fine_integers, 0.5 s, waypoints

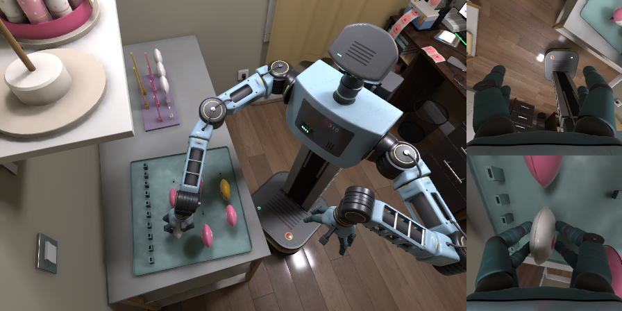R 636 -179 84, 22 -14 -96, -82 51 -26, 30, tips 19 -23 130, 19 23 131, -19 24 131, -19 -23 131. L 345 224 320, 0 0 -100, 0 -100 0, 112, tips 19 66 131, 19 -66 131, -19 -66 131, -19 66 131. Base. Camera 739 181 1157, -38 -35 -86, -72 70 3
63569,-17871,8363,-14456,26199,-3503,2982,1851,-2293,13033,1857,2308,13061,-1857,2357,13071,-1857,-2301,13062,34481,22356,31972,31399,8,-33,11170,1856,6611,13104,1857,-6610,13103,-1857,-6610,13103,-1857,6615,13101,0,0,0

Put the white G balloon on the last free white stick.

63584,-17878,12585,-14454,26190,-3516,1728,1850,-1728,12898,1857,1196,12753,-1857,1161,12745,-1857,-1129,12720,34489,22341,31973,31410,8,-40,11170,1857,6611,13104,1857,-6611,13103,-1857,-6610,13103,-1857,6615,13101,-2,-9,1
